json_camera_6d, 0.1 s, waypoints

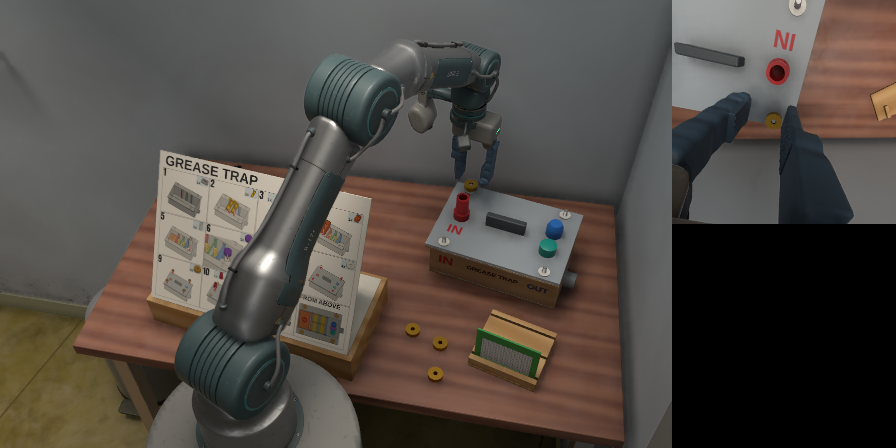R 257 -107 1467, 5 70 72, -86 -33 38, 38. Base. Camera 1197, -6 -69 -72
{"arm": {"position": [0.257, -0.107, 1.467], "rotation": [-0.504, 0.637, -0.583, -0.862, -0.331, 0.384], "gripper": 0.038}, "base": [0.000, 0.000, 0.000]}

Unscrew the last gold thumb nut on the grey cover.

{"arm": {"position": [0.275, -0.127, 1.510], "rotation": [-0.861, 0.398, -0.316, -0.505, -0.602, 0.619], "gripper": 0.038}, "base": [0.001, 0.000, 0.000]}
